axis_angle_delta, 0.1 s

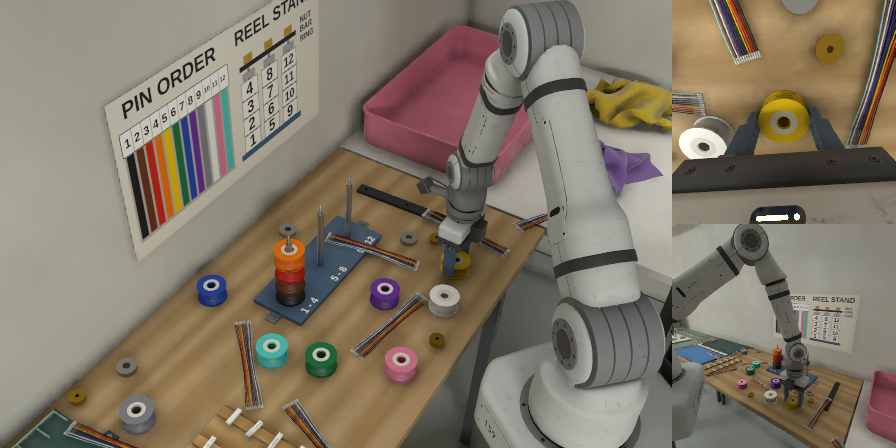R -6 -466 807, 0 0 -100, -81 -59 0, 55. Base. Camera 627 495 1896, -27 -70 -66, -93 36 1

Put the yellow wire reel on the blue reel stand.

position: 0.1 0.0 1.1; gripper: 5.1
base: 0.0 0.0 0.0
